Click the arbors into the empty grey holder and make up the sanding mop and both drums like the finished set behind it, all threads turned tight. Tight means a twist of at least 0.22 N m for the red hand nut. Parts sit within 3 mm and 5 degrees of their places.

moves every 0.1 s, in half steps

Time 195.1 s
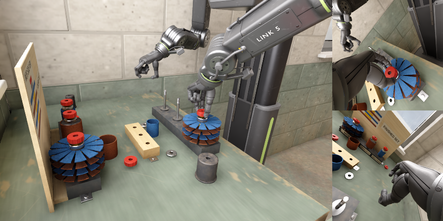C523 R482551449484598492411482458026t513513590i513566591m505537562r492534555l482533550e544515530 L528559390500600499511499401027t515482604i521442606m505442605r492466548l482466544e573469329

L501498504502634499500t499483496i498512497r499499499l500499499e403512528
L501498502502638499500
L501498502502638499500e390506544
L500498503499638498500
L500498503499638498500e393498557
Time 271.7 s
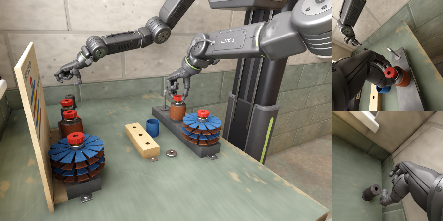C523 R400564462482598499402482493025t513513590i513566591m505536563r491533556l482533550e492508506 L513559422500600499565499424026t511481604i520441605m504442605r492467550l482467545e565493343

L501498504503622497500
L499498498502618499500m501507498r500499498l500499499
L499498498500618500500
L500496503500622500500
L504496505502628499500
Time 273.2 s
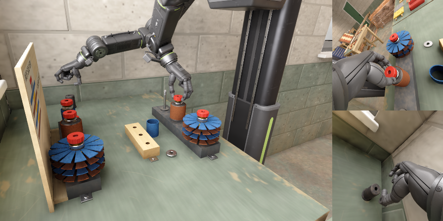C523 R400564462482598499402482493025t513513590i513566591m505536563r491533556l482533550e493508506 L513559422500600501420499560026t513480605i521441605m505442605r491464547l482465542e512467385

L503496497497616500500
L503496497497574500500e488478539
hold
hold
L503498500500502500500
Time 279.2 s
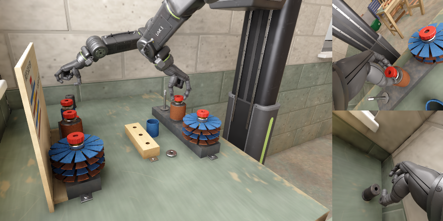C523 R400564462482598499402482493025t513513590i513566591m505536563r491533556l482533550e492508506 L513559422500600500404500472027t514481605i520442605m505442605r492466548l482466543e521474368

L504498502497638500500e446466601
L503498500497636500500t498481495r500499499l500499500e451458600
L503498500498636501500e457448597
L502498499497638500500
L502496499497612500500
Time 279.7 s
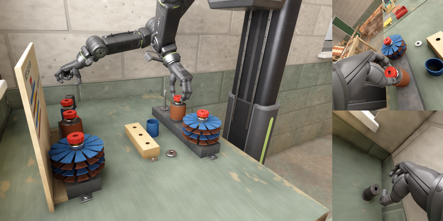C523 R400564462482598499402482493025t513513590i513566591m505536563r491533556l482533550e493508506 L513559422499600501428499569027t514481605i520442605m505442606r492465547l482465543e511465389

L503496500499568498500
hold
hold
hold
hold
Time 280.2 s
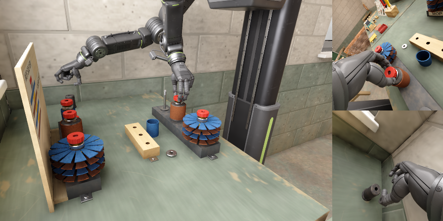C523 R400564462482598499402482493025t513513590i513566591m505536563r491533556l482533550e492508506 L513559421500600500461500592027t513481605i520442605m505441606r492465547l482465543e510464392

hold
L504498502498454501500t500486496i499507498m500508497r500499500e504508483
L504498502498408501500t500495499i500503499m500503499
L504498502500374500500t500501500i500499500m499500500r500501500
L504498502501366502500t500502500i500499500m500499500r500501500e537550411
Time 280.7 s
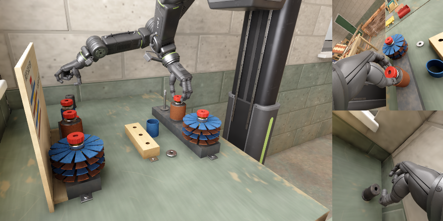C523 R400564462482598499402482493025t513513590i513566591m505536563r491533556l482533550e493508506 L513559422500600500419500558030t512482605i521440605m505440606r492465547l482465543e512467387

L503498500501364502500t500502500i499498500m500499500e537536411
L502500499500366500500t500503500i499499500m500498500
L500500500500366500500t501504500i500497500m500496500
L500500500502366499500i500498500
L502498499501364502500r500501502l500500502e575526397
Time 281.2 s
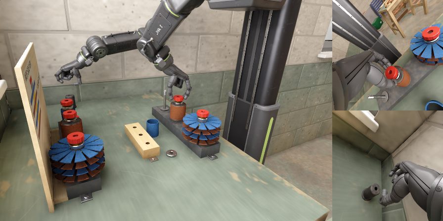C523 R400564462482598499402482493025t513513590i513566591m505536563r491533556l482533550e493508506 L513559422500600499405500468037t513486605i521437605m505436606r492465547l482465543e522473367

L503498497501364502500t500499500r500501505l500502504
L503500497501366502500m500500499r500501504l500501503
L502500499501366502500l501501504e571494423
L502500499500370503500r500500502l501501503
L504498502501374502500e574510445
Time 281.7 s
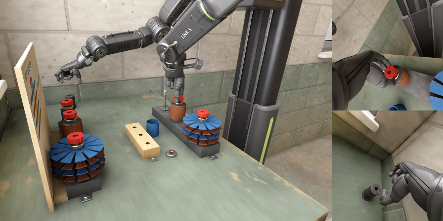C523 R400564462482598499402482493025t513513590i513566591m505536563r491533556l482533550e493508506 L512559421501600498489498401036t513485605i520437605m505436605r492466552l482467549e537474348

L507498505504378502500r500500502e616564454
L507498505503376503500r500500502l500500501e651610474
L503498500501370504500
L500498497498366504500r500500502
L499498496498362504500
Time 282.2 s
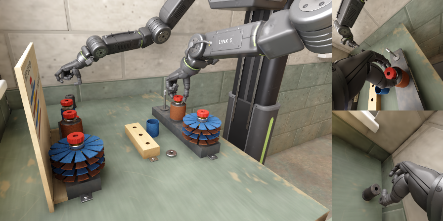C523 R401563462482598499402482493025t513513590i513566591m505536563r491533556l482533550e492508506 L513559422502600500577498436036t513485605i520437605m505436605r492466555l482467550e566494344

L500498497497364505500e601602585
L500498500497394505500
L500496500498440504500
hold
hold
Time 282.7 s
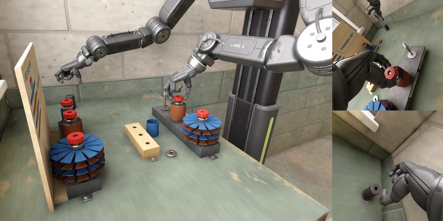C523 R400564462482598499402482493025t513513590i513566591m505536563r491533556l482533550e492508506 L513559421501600501599499489036t513485605i520437605m505436605r492466556l482467550e580509357

hold
Lt500498500i499501500m500501500
Lt500494500i499505500m500505500
hold
Lt500498500i500505500m500504500
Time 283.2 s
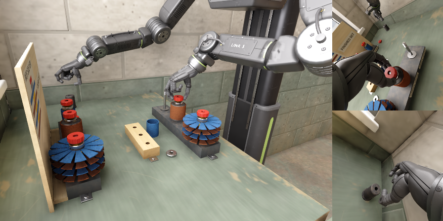C523 R400564462482598499402482493025t513513590i513566591m505536563r491533556l482533550e492508506 L513559421501600500599499488030t513483605i520441606m505441605r492466556l482467550e580509357

Lt500500499i501500500m500505500
Lt500493499i500502500m500502500
Lt501486497i499505499m500504499r500500498l500500498
Lt501482496i499507498m500505498
L503500500498502501500t501486497r500500497l501500498
L501500502500534500500t501486497l501500498
L500500503500580500500m500506498r500500498
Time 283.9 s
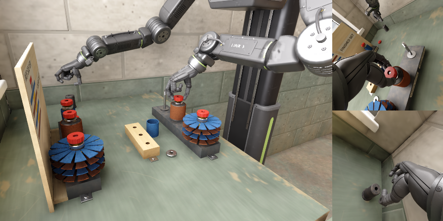C523 R400564462482598499402482493025t513513590i513566591m505536563r491533556l482533550e492508506 L513559421500600500599500483027t513481604i520441605m505441605r492467553l483467547e580508356

L500500503500616500500t501485497r500500498l500500498e424416420
L503498503503630500500t501484496i499507499m500507498r500500498l500500498
L503498503503632500500t502481496i499507499r500500498
L501498504503628497500t502480494i499508498m499508497r499500498l500500498
L500498500502624499500r499500498l500499498
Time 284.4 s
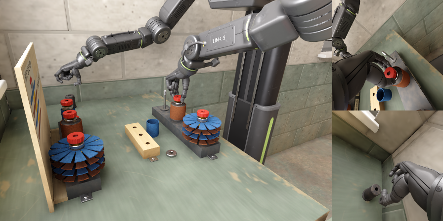C523 R400564462482598499402482493025t513513590i513566591m505536563r491533556l482533550e492508506 L513559422500600500552500415027t512482605i520443605m505441605r492467550l483467545e557487342

L499498498499618498500r500499498
L497498500500618500500t503480495
L500496503502626499500
L503496503503632497500
L503496503503636497500t498481495i499509498r499499499l500499500e428510582
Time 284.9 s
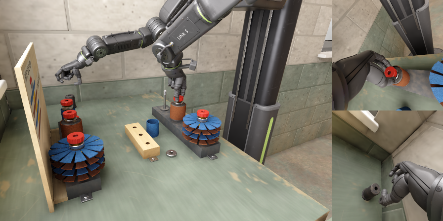C523 R400564462482598499402481493025t513513590i513566591m505536563r491533556l482533550e493508506 L513559422499600499462499408026t515481604i520441605m504441605r492466548l482466543e535476351

L504498505502638499500
L504498505499638498500e425492598
L504496505499638498500e423476604
L504496502499636498500e431468604
L504498502499636498500e442466602
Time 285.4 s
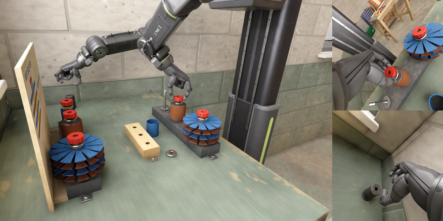C523 R400564462482598499402482493025t513513590i513566591m505536563r491533556l482533550e493508506 L513559422500600501400500497027t514481605i520441605m504441605r491465547l482465543e519473371

L504498502497638500500t497481495r500499499e451460600
L504498502498638501500e457454597
L503496500498638501500e466454589
L504496499499624498500
L504498499497582500500
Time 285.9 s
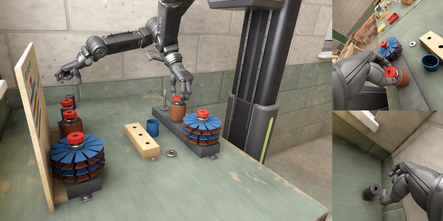C523 R400564462482598499402482493025t513513590i513566591m505536563r491533556l482533550e493508506 L513559421500600501446499584027t513480605i520441605m504441605r491464547l482465543e511464390

hold
hold
hold
hold
L504496502500456500500t499488497i499506499m501506498
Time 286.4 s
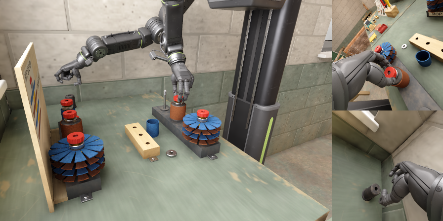C523 R400564462482598499402482493025t513513590i513566591m505536563r491533556l482533550e493508506 L513559421500600500460500592027t512481605i520442605m504441605r491464547l482465543e510464393

L505496503500412500500t500497500i500501500m500501500
L505498503500380500500t501501500i500499500m499500500
L504498502500374500500t501502500i500499500m499499500e532544423
L504500502500372500500t501502500i499499500m500498500
L503500500500372500500t501502500i499498500m500497500e538526415
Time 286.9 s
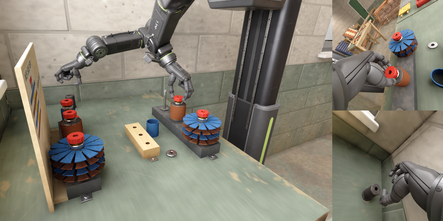C523 R400564462482598499402482493025t513513590i513566591m505536563r491533556l482533550e493508506 L513559422500600500406500534031t512483605i520439606m504439605r491464547l482465543e515471379

L502500499501372502500t500503500i500497500
L500498497501372502500i500498500
L500498497501370502500t500502500r500500501l500500501
L502500499503370500500t500501500m501500500r500502502l500501503
L502500499501372502500r500502505
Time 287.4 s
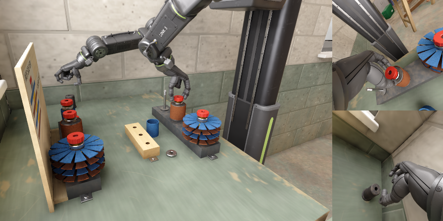C523 R400564462482598499402482493025t513513590i513566591m505536563r491533556l482533550e493508506 L513559422500600499421499439036t512486605i520437606m504437605r492465548l482465544e527475359

L502500499501372502500t500499500m501499500r500501503l501502503
L502500499501374502500r500500502l501501503
L503500500501376502500r500500502l501501502e557490444
L505498503503380500500e583526450
L507496505504384502500r500500502l500500502e619574461
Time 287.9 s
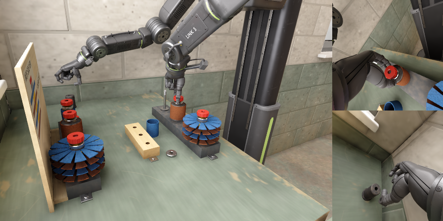C523 R400564462482598499402482493025t513513590i513566591m505536563r491533556l482533550e492508506 L512560421501600498496498400036t512485605i520437606m505436605r492466552l482467548e541475345

L507496505503380503500r500500502
L503498500500376503500
L500498497498370504500r500500502
L499498496498370504500
L500498497497400505500
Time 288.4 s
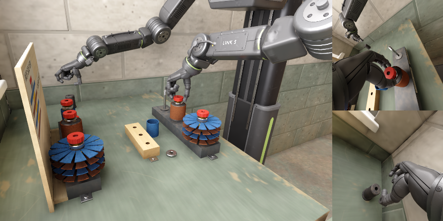C523 R400564462482598499402482493025t513513590i513566591m505536563r491533556l482533550e492508506 L513559422502600501584498446036t512485605i520437606m505436605r492466555l482467550e572500347

L500498500498442504500
hold
hold
L500498500
Lt500498500i500502500m500501500
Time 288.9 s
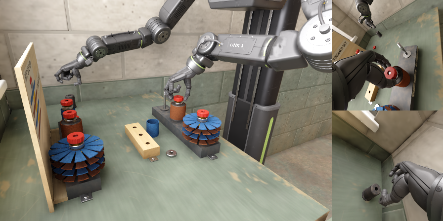C523 R400564462482598499402482493025t513513590i513566591m505536563r491533556l482533550e492508506 L513559421501600500595499469036t512485605i520437606m505436605r492466555l482467550e578505352

Lt500494500i500506500m500505500
hold
Lt500499500i500506500m500505500
Li500501499m500505500
Lt501492498i499504499m500502499
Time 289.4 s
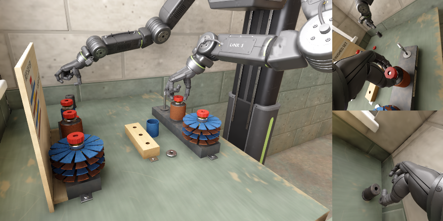C523 R400564462482598499402482493025t513513590i513566591m505536563r491533556l482533550e492508506 L513559421501600500595499469030t512484605i520441605m505441606r492466555l482467550e578505352

Lt501484496i499507498m500504498r500500498l500500498
Lt502478494i499510498m500507497
L503498500500502503500t502480495r500500497l501500498
L501498502500532500500l501499498e476474475
L503498503500576500500r500500498
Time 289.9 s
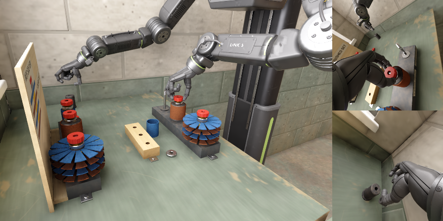C523 R400564462482598499402482493025t513513590i513566591m505536563r491533556l482533550e492508506 L513559422500600500591500459027t513481604i520442606m506441605r492466552l483467547e577504351

L501500504500610500500t501481495r500500498l500500498
L501498504502626499500e372388446
L503498503502626499500r500500498l500500498
L501498502502622499500
L499498498499618498500t504480495r500500498l500499498
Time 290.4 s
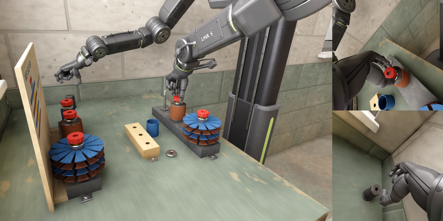C523 R400564462482598499402482493025t513513590i513566591m505536563r491533556l482533550e492508506 L513559422500600500521500402027t511482604i520443605m505441605r492466550l482466545e551482342

L499498498499618498500
L501496502502622499500
L504496505503626497500t500482495i498511497r500499499l500499499
L505498503503630497500e434512574
L505498503502632499500
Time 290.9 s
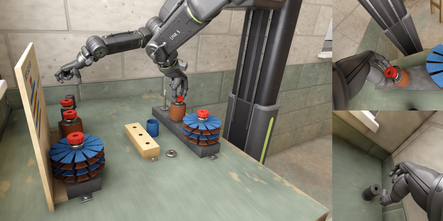C523 R400564462482598499402482493025t513513590i513566591m505536563r491533556l482533550e492508506 L513559422499600500441499420027t514481605i520442606m506441605r492466548l482465543e533476354

L504498505499632498500e430498591
L504496505499630498500t499482495r500499499e434490593
L504496502499630498500e431472601
L506498500499632498500
L504498499497632500500e450466595
